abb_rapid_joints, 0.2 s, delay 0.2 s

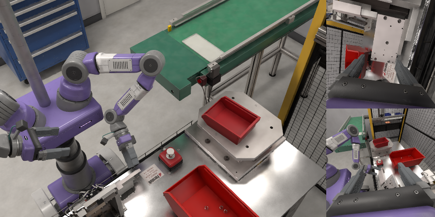R joints -9 4 -14 110 48 67 66, 408 -84 483, 17 87 -46, 99 -13 11, 94. L joints 44 63 16 144 -24 -73 47, 407 157 90, 85 -21 -49, -50 0 -87, 85. Torso joints 302. Camera 1116 -208 1378, -51 39 -76, 63 78 -3
T_ROB_R: MoveAbsJ [-8.6,3.8,-13.8,110.3,47.8,67.0,66.3], vmax, fine, tool0;
T_ROB_R: g_MoveTo 94.0;
T_ROB_L: MoveAbsJ [44.0,62.8,15.7,143.5,-24.0,-72.5,46.6], vmax, fine, tool0;
T_ROB_L: g_MoveTo 84.9;
Set_torso [301.5];

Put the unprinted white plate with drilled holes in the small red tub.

T_ROB_L: MoveAbsJ [41.3,67.8,16.8,138.5,-18.9,-75.1,44.9], vmax, fine, tool0;
T_ROB_L: g_MoveTo 85.0;
